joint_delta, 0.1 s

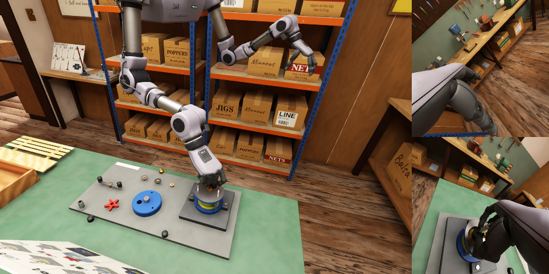R joints -4 10 87 1 -46 17, 465 -362 107, 3 1 -100, 97 -23 3, 11, tips 15 28 109, 22 63 110, 5 45 64, -12 42 57, -28 39 52. L joints 16 13 113 12 -92 5, 530 326 354, 0 0 -100, -100 0 0, 96, tips 15 12 123, 26 -105 124, 5 -106 125, -16 -106 122, -40 -102 103. Torso joints 668. Base. Camera 708 -795 612, -45 71 -55, 83 55 4

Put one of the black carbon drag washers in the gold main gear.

R502498486497512500489t501505498i500495498m500500500r500500500l500499501 B500500500
